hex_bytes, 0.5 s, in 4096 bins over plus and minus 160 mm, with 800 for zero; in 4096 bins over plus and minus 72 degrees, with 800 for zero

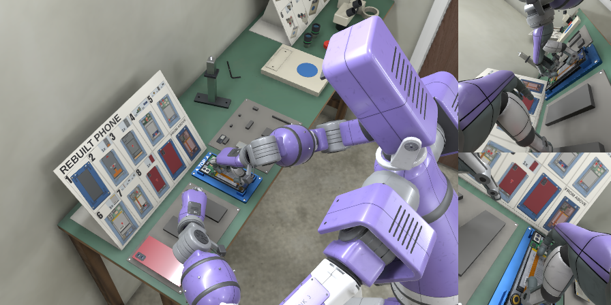R 2 1139 789, -2 100 2, -83 -2 55, 26, tips 16 18 106, 16 75 108, 6 43 74, -10 40 66. L -98 1100 665, -26 84 47, -18 44 -88, 55, tips 15 1 125, 15 -94 126, 6 -44 74, -10 -40 66. Base. Camera 1159, 0 79 61, 100 0 0

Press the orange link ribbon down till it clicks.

7F080582B7FC8067E9B938008008008008008008008008008008008008008008008008008006C9800800800800800800800800800800800800800800800
